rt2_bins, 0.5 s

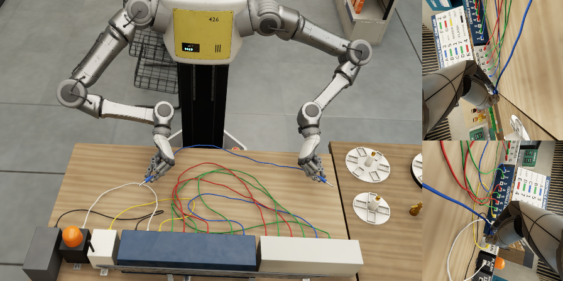R 582 -159 87, 61 -57 -55, 68 73 0, 1, tips 16 38 135, 17 61 137, 7 49 68, -11 46 60. L 552 446 86, 57 60 -56, -72 69 0, 1, tips 17 -39 133, 17 -62 134, 7 -49 67, -11 -46 60. Base. Camera 1385 49 1246, -65 0 -76, -3 100 3

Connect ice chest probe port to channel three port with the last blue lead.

0 168 213 131 128 128 188 255 128 128 128 128 128 128 128 128 128 128 128 128 184 146 131 129 127 63 255 128 128 128 128 128 128 128 128 128 128 128 128 128 128 128
